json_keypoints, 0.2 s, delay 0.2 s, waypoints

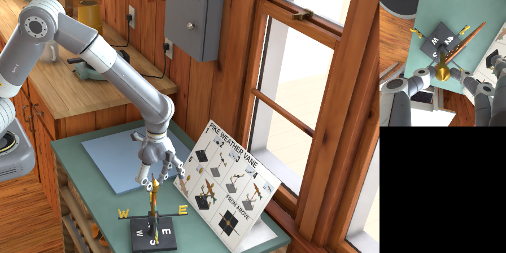R 474 -309 986, 0 0 -100, 95 30 0, 23, tips 0 -24 175, 30 98 175, 0 22 177, -30 96 175. Base. Camera -104 -1378 1979, 46 71 -54, 86 -51 7
{"arm": {"points": [474.1, -309.1, 1106.4, 453.4, -315.6, 986.4, 494.8, -302.4, 986.4], "thumb": [0.0, -24.3, 175.1], "index": [30.3, 98.4, 174.7], "middle": [0.0, 22.4, 177.1], "ring": [-30.3, 95.7, 175.3]}, "base": [0.0, 0.0, 0.000]}

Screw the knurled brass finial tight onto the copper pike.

{"arm": {"points": [473.3, -308.4, 1106.9, 461.1, -301.6, 986.8, 485.7, -316.7, 987.0], "thumb": [0.0, -6.1, 168.1], "index": [30.3, 95.0, 176.2], "middle": [0.0, -4.1, 165.6], "ring": [-30.3, 95.0, 175.8]}, "base": [0.1, 0.0, 0.000]}
